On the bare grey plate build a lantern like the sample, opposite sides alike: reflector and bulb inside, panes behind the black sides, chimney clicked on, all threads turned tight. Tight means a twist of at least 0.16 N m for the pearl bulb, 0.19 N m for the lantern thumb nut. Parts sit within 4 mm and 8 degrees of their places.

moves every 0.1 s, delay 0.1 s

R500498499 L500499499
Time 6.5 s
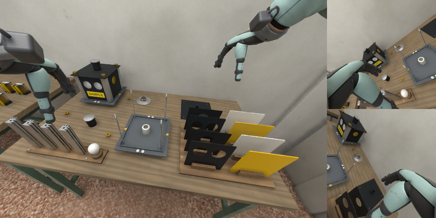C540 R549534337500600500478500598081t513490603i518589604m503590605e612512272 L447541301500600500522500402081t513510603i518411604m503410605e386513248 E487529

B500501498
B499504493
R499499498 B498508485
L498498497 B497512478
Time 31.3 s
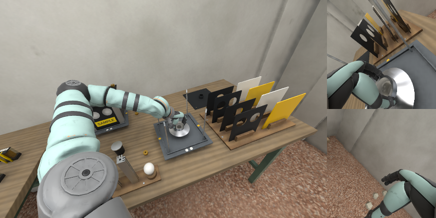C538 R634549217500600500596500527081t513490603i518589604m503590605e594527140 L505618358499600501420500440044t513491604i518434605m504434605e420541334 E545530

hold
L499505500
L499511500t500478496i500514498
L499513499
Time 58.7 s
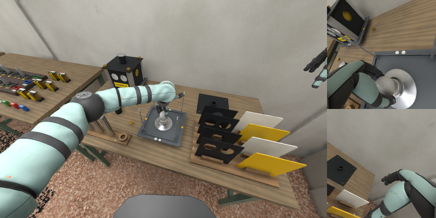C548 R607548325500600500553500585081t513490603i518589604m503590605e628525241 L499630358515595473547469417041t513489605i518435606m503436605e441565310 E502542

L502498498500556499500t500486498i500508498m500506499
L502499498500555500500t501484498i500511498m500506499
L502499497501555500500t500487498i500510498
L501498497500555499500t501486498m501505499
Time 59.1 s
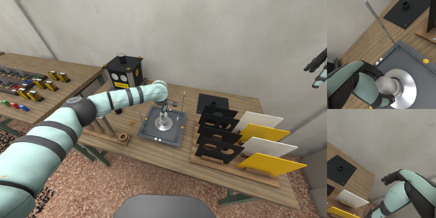C548 R607548325500600500553500585081t513490603i518589604m503590605e628525241 L500630357490595470470468410037t513486604i518436605m503437605e435569309 E502542

L500498497500555500500t501485497i499511498m501506499
L500498496500555500500
L500498496500555500500
L499498496500555500500
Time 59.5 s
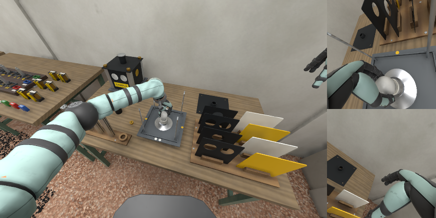C548 R607548325500600500553500585081t513490603i518589604m503590605e628525241 L500630357471595487413469461037t513486604i518436605m503437605e436573308 E502542

L498498496500556500500
L498498496500556500500t501487498i500509499m500505499
L497498496500555500500t501489499i500508499m500504499
L497498497500555500500t500489498
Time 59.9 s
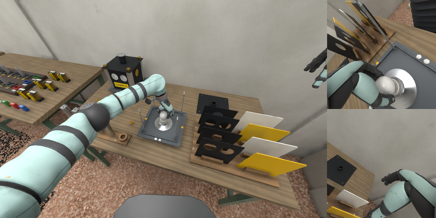C548 R607548325500600500553500585081t513490603i518589604m503590605e628525241 L499630357472595512413469538037t513486604i517436605m503437605e446574308 E502542

L497498497501555500500
L496499497501555500500
L496499498501555501500t500487498i500509498
L496498499501555501500t500485498i500510498m501505499
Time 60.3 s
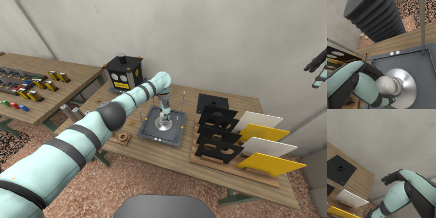C548 R607548325500600500553500585081t513490603i518589604m503590605e628525241 L499630357488595528460470587037t513486604i518436606m503437605e460570306 E502542

L496498499501555501500t500484497i500511498m501505498
L495498499501555501500
L495498500501555501500e486505504
L496498501501555500500
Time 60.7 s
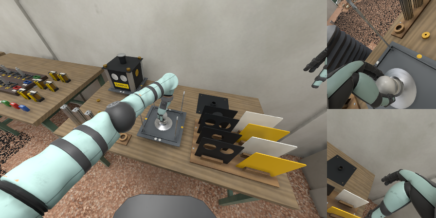C548 R607548325500600500553500585081t513490603i518589604m503590605e628525241 L499630357515595527546469583037t514486604i518436605m503437605e465570305 E502542

L497498501500555500500
L498498501500551500500
L498498500500532500500
hold
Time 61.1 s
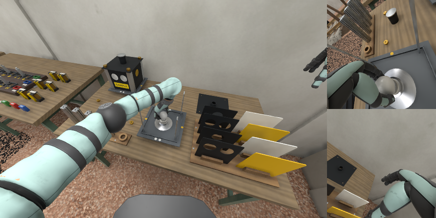C548 R607548325500600500553500585081t513490603i518589604m503590605e628525241 L499631357529595510590469531037t513486604i518436605m503437605e457573306 E502542

Lt500490498i499508498m500504499
L498498499501500500500i499507499
hold
Lt501489499
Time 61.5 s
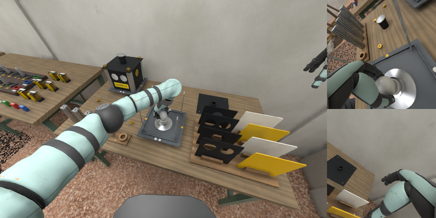C548 R607548325500600500553500585081t513490603i518589604m503590605e628525241 L499631357530595504594469514038t513487604i518436605m503437605e456573306 E502542

Lt501492499i500505499m500503499
L499497499t500497500i500502500m500501500
Lt500501500i500499500m500499500
Li500499500m500499500
L499497498500496500500t500502500i500498500m500498500
L499497497500477500500t500502500i500498500m500497500
L499498497500456499500t500506500i500494500m500494500
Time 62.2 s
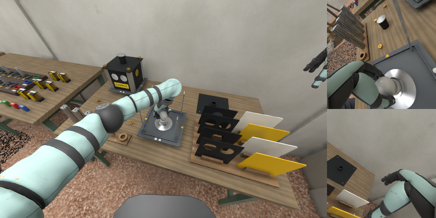C548 R607548325500600500553500585081t513490603i518589604m503590605e628525241 L499630357530595505594469516041t512489604i518435605m503435605e456573306 E502542

L500499496500447499500i500493500m500493500
L500498496500445500500
L500498496500445500500
L500498496500446500500
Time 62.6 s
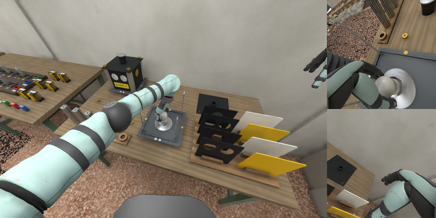C548 R607548325500600500553500585081t513490603i518589604m503590605e628525241 L499630357522595522566469568052t512493604i518429606m503429605e464570305 E502542

L500499496500446500500m501499500
L500498497500445500500
L500498498500445500500e474506507
L500498499500446500500
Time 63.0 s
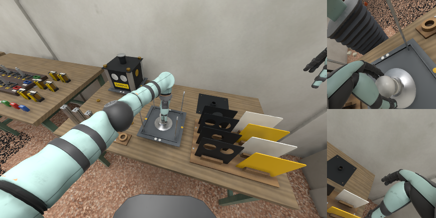C548 R607548325500600500553500585081t513490603i518589604m503590605e628525241 L499630357494595531484469594055t512494604i518427606m504427605e463569306 E502542

L500499499500446500500
L500498499500445499500
L500498499500445499500
L500499500500446499500e471501502
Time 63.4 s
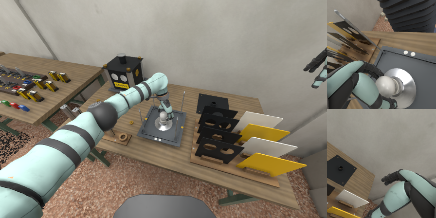C548 R607548325500600500553500585081t513490603i518589604m503590605e628525241 L499630357473595516420469551055t512495604i518427606m504427605e449573308 E502542

L499499501501445500500
L499499501500445500500
L499499501500446499500
L498499501500445499500t500497500i500502500m500503500
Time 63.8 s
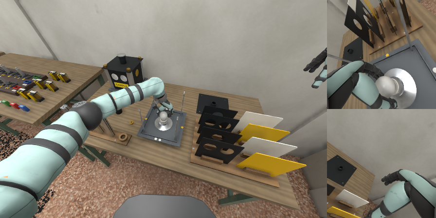C548 R607548325500600500553500585081t513490603i518589604m503590605e628525241 L500630357469595491409468475055t512495604i518427606m504427605e437572309 E502542

L498499500500445499500t500494500i500504500m500505500
L498498500500449500500i500504500
L498498500501468500500t500495500i500504500m500505500
Lt500496500i500505500m500505500
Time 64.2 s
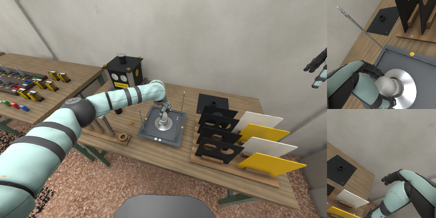C548 R607548325500600500553500585081t513490603i518589604m503590605e628525241 L500631357485595472455468416047t512490604i518430606m504431605e434569309 E502542

L499498499500498500500t500496500i500505500m500505500
Lt500496500i500505500m500505500
Lt500501500i500506500m499500500
L499498499500504499500t501495499i500504499m500501499
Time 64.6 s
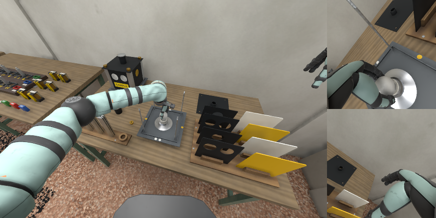C548 R607548325500600500553500585081t513490603i518589604m503590605e628525241 L500631357488595472464469412040t512487604i518435606m504435605e434569309 E502542

L500498498500522500500t501488498i500507499m500503499
L500498497500540500500t501485498i500508498m500505499
L500498497500549500500t500489499i500507499m500503500
L500499497500551500500t500489499i499508499m500504500
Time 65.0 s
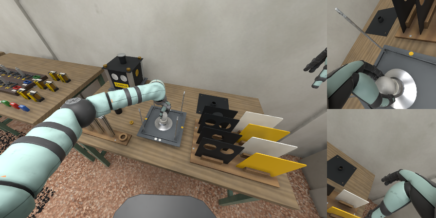C548 R607548325500600500553500585081t513490603i518589604m503590605e628525241 L500631357480595476438469428038t513486604i518436605m503436605e434570309 E502542

L500499497500551500500t499487498i499509499m500505499
L499499496500551500500t500485497i499510498
L499499496500551500500t500484497i500511498m500506499
L498499497500551500500t500484497
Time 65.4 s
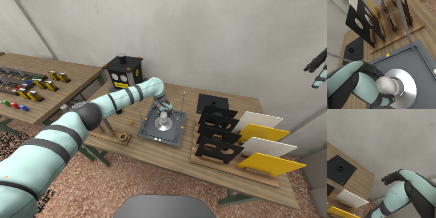C548 R607548325500600500553500585081t513490603i518589604m503590605e628525241 L500631357469595494407469482037t513486605i517436605m503436605e439573308 E502542

L498498497500551500500
L498498497500551500500
L497499497501551500500
L497499497501551500500
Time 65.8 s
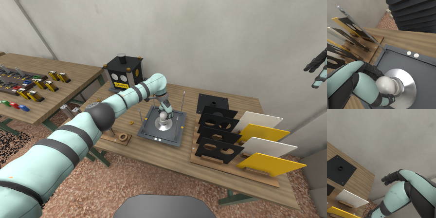C548 R607548325500600500553500585081t513490603i518589604m503590605e628525241 L499631357476595519426470560037t513486604i518436605m503437605e451573308 E502542

L497498498501551501500
L497498498500547501500
L497498498500529501500
L498498498501511501500t498484497m501505498
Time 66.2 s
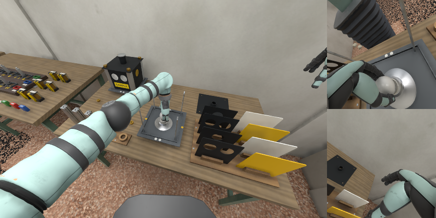C548 R607548325500600500553500585081t513490603i518589604m503590605e628525241 L499631357496595530486470594037t514486605i518436605m503437605e465569305 E502542

hold
Lt495484496
hold
hold
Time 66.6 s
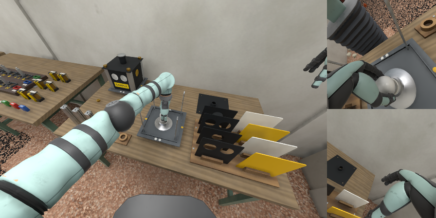C548 R607548325500600500553500585081t513490603i518589604m503590605e628525241 L499631357499595531495469595037t515486604i518436605m503437605e466568305 E502542

hold
hold
L498498498500512500500
L497498498500522500500
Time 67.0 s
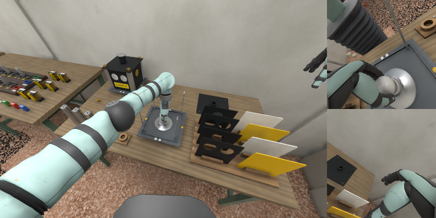C548 R607548325500600500553500585081t513490603i518589604m503590605e628525241 L499631357499595531497469595037t514485604i518436605m503436605e466568305 E502542

L498498498500516500500
Le500500499
Lt494485497i500512498m501506499
hold
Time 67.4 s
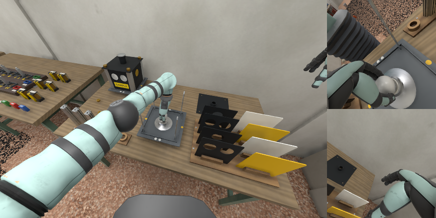C548 R607548325500600500553500585081t513490603i518589604m503590605e628525241 L499631357505595530514470594037t515485604i518435605m503436605e469567304 E502542

hold
L498498497
hold
hold
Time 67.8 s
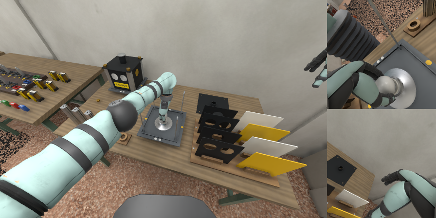C548 R607548325500600500553500585081t513490603i518589604m503590605e628525241 L499631357505595530514470594037t514485604i518436605m503436605e468567304 E502542

hold
hold
L498498498501510500500t493485497
L497498498501517500500
L497498498500513500500
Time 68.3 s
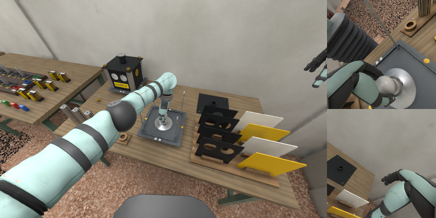C548 R607548325500600500553500585081t513490603i518589604m503590605e628525241 L499631357506595530519469593037t514485604i518436605m503436605e467568304 E502542

hold
hold
hold
Lt494489498i500509499m501505499
L499497498t498496500i500503500m500502500
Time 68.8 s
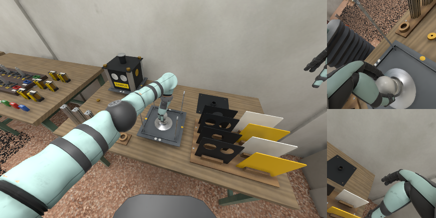C548 R607548325500600500553500585081t513490603i518589604m503590605e628525241 L499631357510595529529469591037t514485604i518436605m503436605e468568304 E502542

Lt500501500i500499500m500499500
Li500499500m500499500
Lt500502500i500499500m500498500
Lt500503500i500499500m500498500
L498496497t500506500i500495500m500494500
